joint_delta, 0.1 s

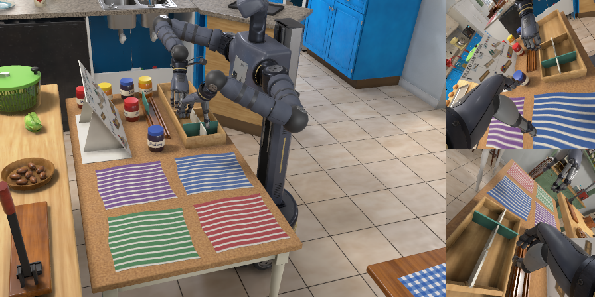R joints 104 32 -97 123 86 -51 19, 396 24 123, 4 -4 -100, 26 96 -2, 25, tips 15 27 124, 21 66 125, 4 67 126, -13 67 122, -28 69 109. L joints 82 75 -57 103 117 -85 -37, 450 320 213, 0 0 -100, -35 94 0, 96, tips 15 12 123, 21 -106 124, 4 -106 125, -13 -107 122, -28 -104 102. Torso joints 581. Base. Camera 1034 1752 1035, -37 -77 -52, -91 41 5

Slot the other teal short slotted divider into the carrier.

R516549481528459498574501t500500500i500500500m500500500r500500500l500499500 L500500500501500500500500t500500500 B500500500
